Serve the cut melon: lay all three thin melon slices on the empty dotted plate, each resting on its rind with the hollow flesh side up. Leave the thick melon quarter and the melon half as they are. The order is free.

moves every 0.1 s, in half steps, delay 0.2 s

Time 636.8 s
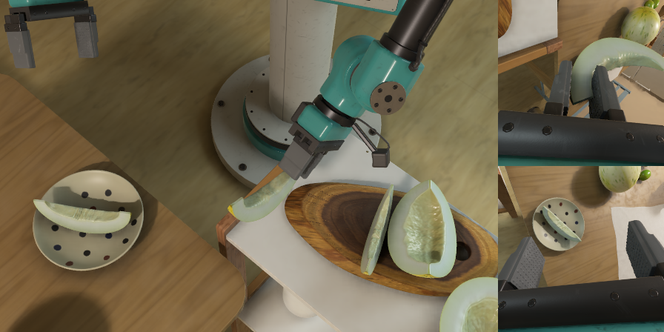C560 R429689406507570429434450444094 L508735383441566454449425457023

L425500486497534512500
L426502489498532508500
L426504489498532506500
L424504490501534504500
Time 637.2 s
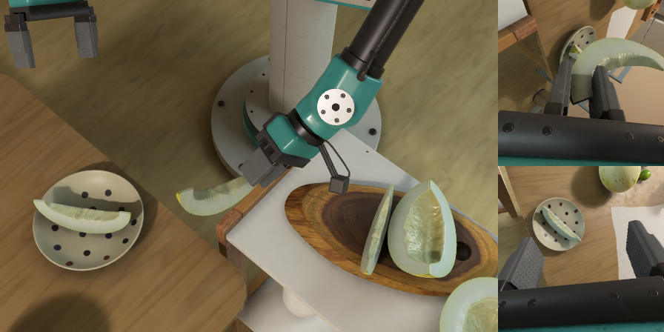C560 R429689406507570429434450444094 L491736381426560469446420472023

L424504490502536501500
L424504488500534494500
L422506488499532489500
L422506490500530487500
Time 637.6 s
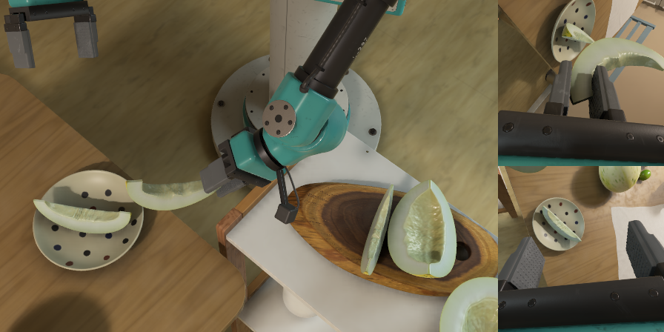C560 R429689406507570429434450444094 L474737378421561491440421487023

L418508487498530485500
L415508486495526480500
L413514483492522477500
L409524482491518474500
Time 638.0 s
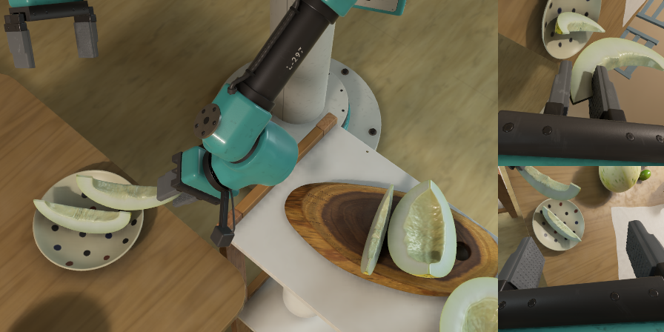C560 R429689406507570429434450444094 L459739376428569506431428501023

L416542482491512472500
L432566484491506472500
L455582489494502477500
L476586495498500487500
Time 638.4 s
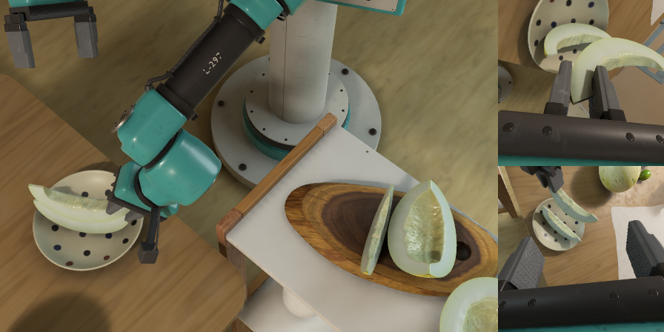C560 R429689406507570429434450444094 L439748372447585509417447514023

L493576496500500494500
L499558498
L500544500
L500532500
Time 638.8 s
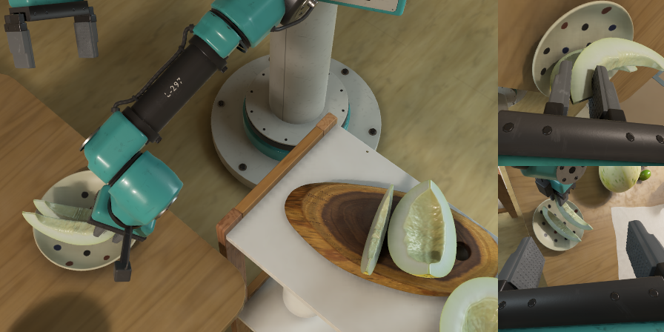C560 R429689406507570429434450444094 L436765371454588509413453515023

L500524500
L500512500
hold
hold
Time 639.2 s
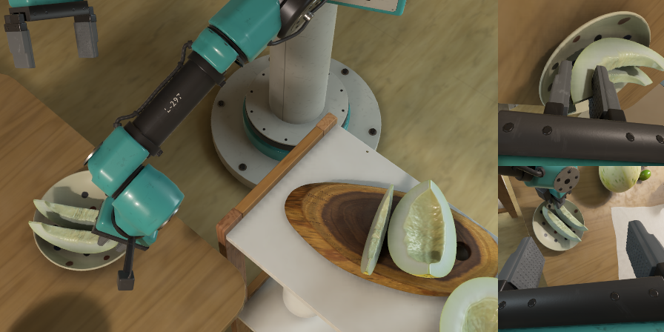C560 R429689406507570429434450444094 L436770371454588509413453515023

hold
L500500500
L500506500
L500510500
L500510500
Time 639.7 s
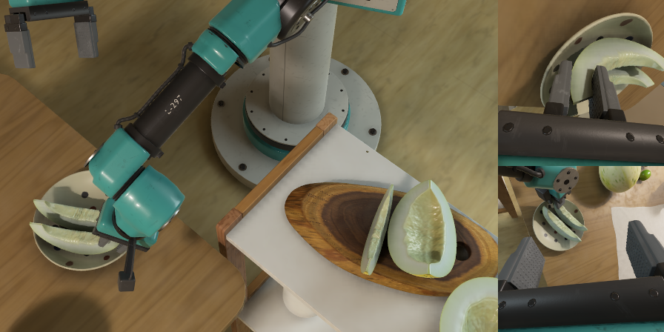C560 R429689406507570429434450444094 L436771371454588509413453515023

L500510500
L500498500
hold
hold
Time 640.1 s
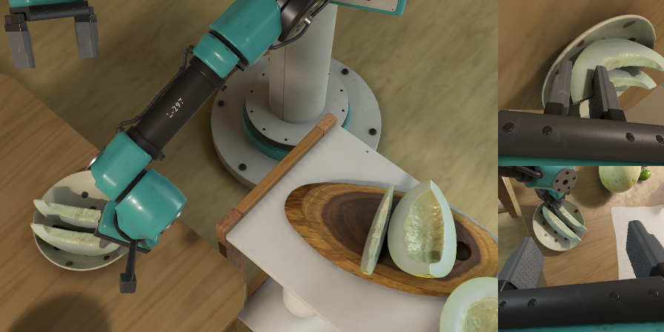C560 R429689406507570429434450444094 L436772371453588509413452515023

hold
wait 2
L500500500500500500510
L500500500500500500507
hold
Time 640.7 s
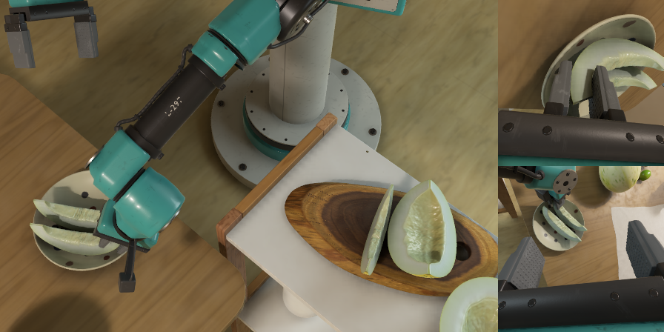C560 R429689406507570429434450444094 L436771371454588509413453515023

hold
hold
hold
L511476497
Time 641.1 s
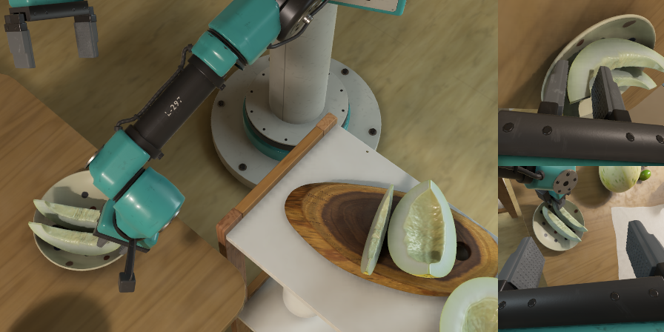C560 R429689406507570429434450444094 L436771371454588509413453515030

L526452495499500502515
L539430495502498507500
L551422496505496512500
L568424501505490518500
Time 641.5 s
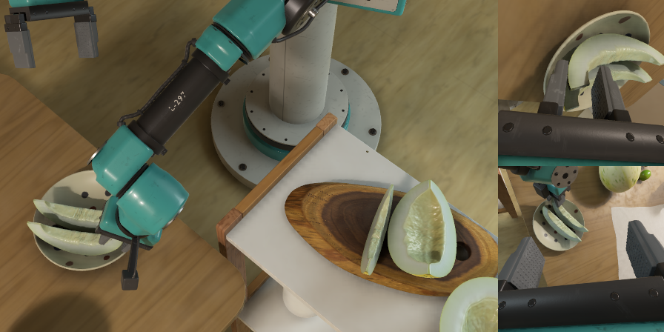C560 R429689406507570429434451444094 L441762371452587509414451514039

L582440511508484523500
L591458518509480526500
L593476523510476524500
L591484522508472521500
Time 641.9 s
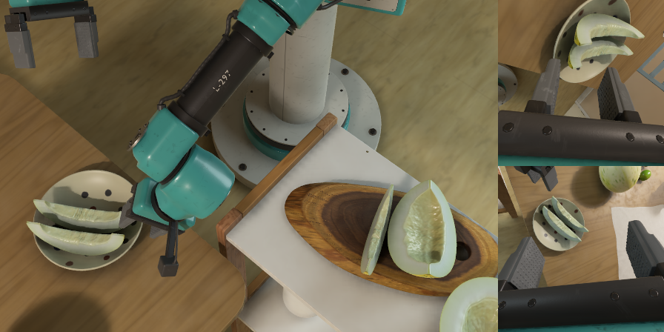C560 R429689406507570429434451444094 L458749372437578506422437502045

L586486521505470518500
L582490518504468514500
L580490517503466511500
L578492517502464507500
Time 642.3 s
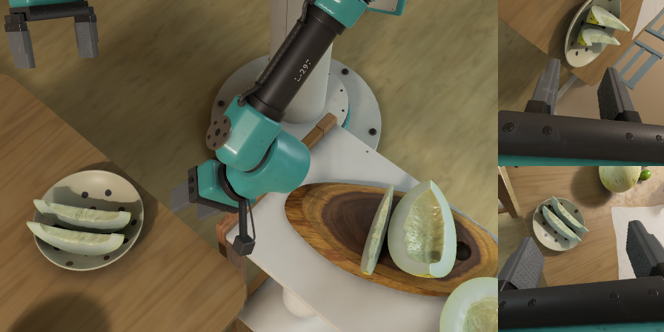C560 R429689407507570429434451444094 L475745377428569495432428485045

L577492516501464502500
L577492514500466500500
L577492514501464496500
L577494516502464492500
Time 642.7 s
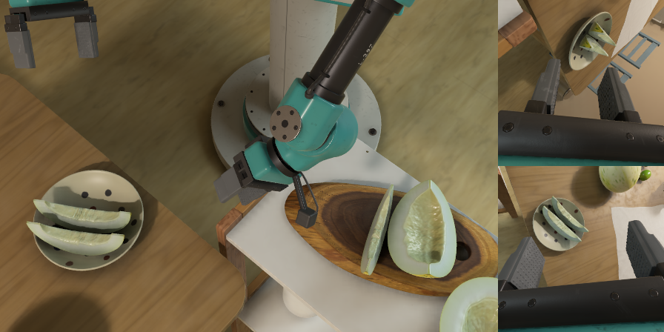C560 R429689407507570429434451444094 L494743380430566473443425466045

L577494516502466492500
L580496517503466490500
L580496519506466487500
L580498519508468486500
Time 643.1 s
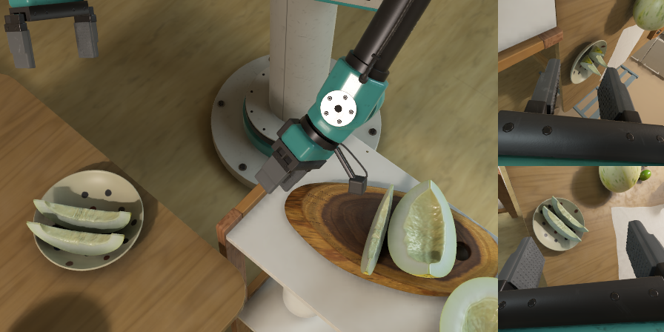C560 R429689406507570429434450444094 L509742383441570458450429452045

L584502520510468486500
L584506520512470487500
L587508523515470486500
L587512523517472486500
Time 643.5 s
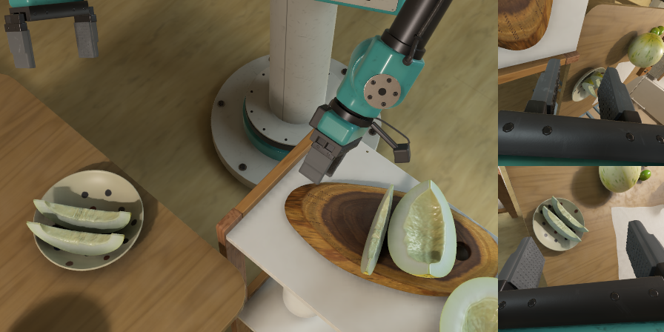C560 R429689407507570429434451444094 L528741388461578451457437436045

L587514523517472486500
L573512521514478489500
L554508516510484495500
L531506509
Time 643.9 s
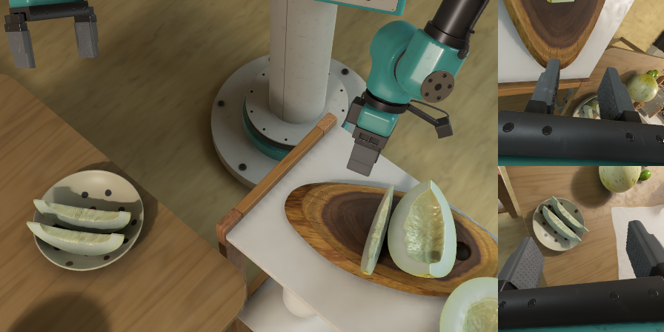C560 R429689406507570429434450444094 L546743393479586454466449421045

L508504502502498499500
hold
hold
L511518484
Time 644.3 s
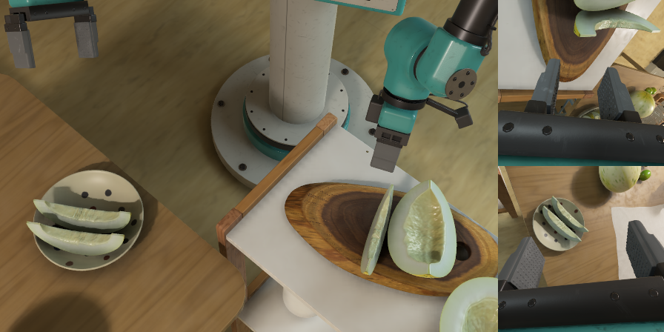C560 R429689406507570429434450444094 L552744394483588456470453417045

L520538468498498499500
L517550463
L510552465501498498495
L504544472
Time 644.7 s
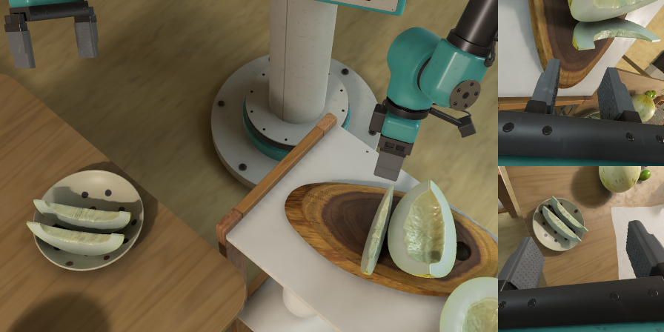C560 R429689407507570429434450444094 L555750390484588455470453417045

L497534480500500500495
L495522488
L496516491500500500495
L499508496
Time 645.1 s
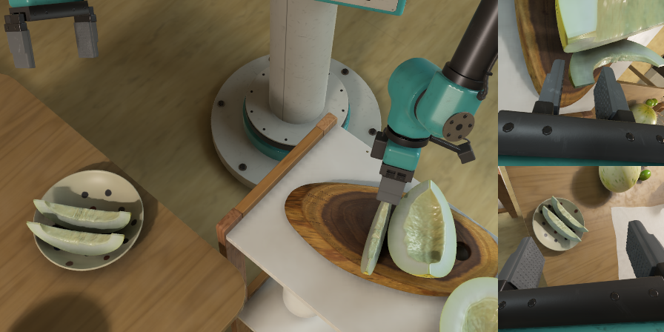C560 R429689406507570429434450444094 L555759385484588456470453417035

L499504498498500499495
hold
L500500500500500500495
hold
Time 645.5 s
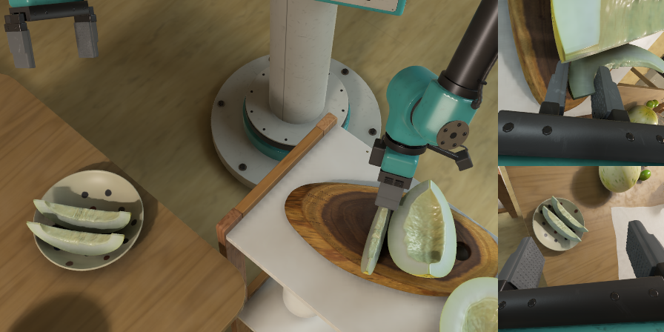C560 R429689406507570429434450444094 L555761384485588455470453417028

L500500500500500500495
L498500499500500500504
hold
hold
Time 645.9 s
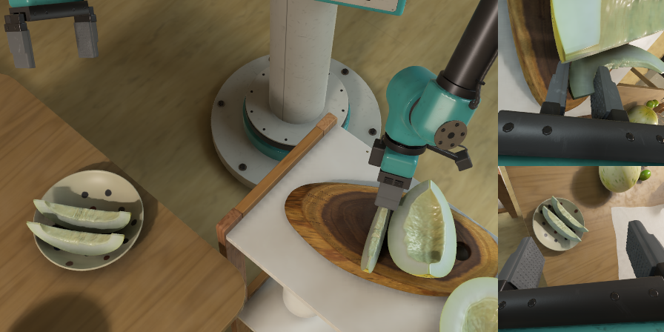C560 R429689406507570429434450444094 L555761384485588456470453417027

hold
L500480500
L500460500
L502436501
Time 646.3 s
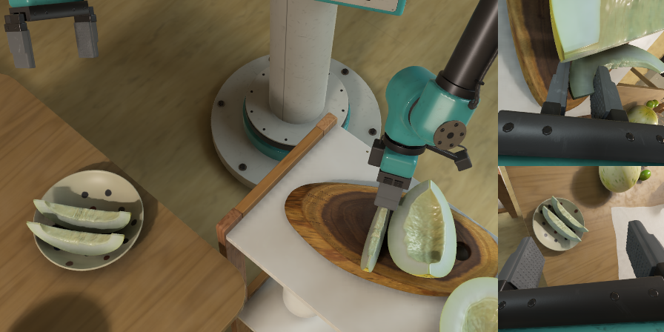C560 R429689406507570429434451444094 L554759384485588456470453417026

L502422501
L502420501
L500432500
L500460500499500502504
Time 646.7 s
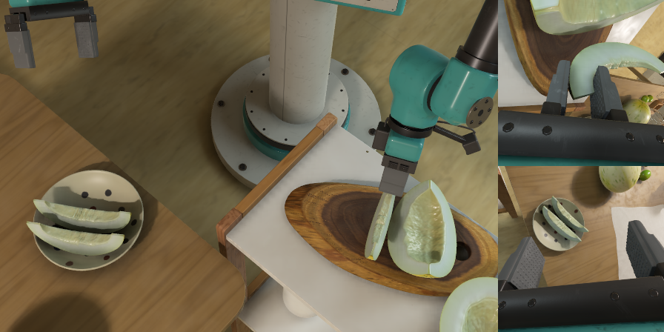C560 R429689406507570429434450444094 L555744384485588456470453417026

hold
L501500498
hold
hold
